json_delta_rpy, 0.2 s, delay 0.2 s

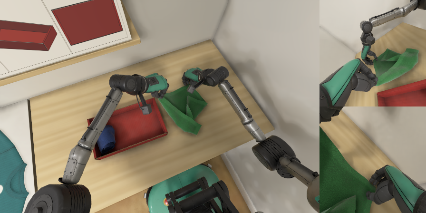R 602 -179 16, -2 -1 -100, 98 18 -2, 26, tips 15 24 125, 21 65 125, 4 65 126, -13 65 122, -28 69 110. L 559 -8 113, 1 -10 -100, -17 98 -10, 0, tips 13 -41 124, 22 -46 124, 5 -49 127, -12 -47 122, -28 -49 109. Base. Camera 300 103 676, 35 -14 -93, -38 -93 0

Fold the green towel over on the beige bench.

{"right": {"grip": 0.18, "index": {"index_x": 0.0, "index_y": -3.4, "index_z": 0.1}, "middle": {"middle_x": 0.0, "middle_y": -3.5, "middle_z": 0.1}, "ring": {"ring_x": 0.0, "ring_y": -4.0, "ring_z": -1.0}, "little": {"little_x": -0.1, "little_y": -3.7, "little_z": 0.0}}}
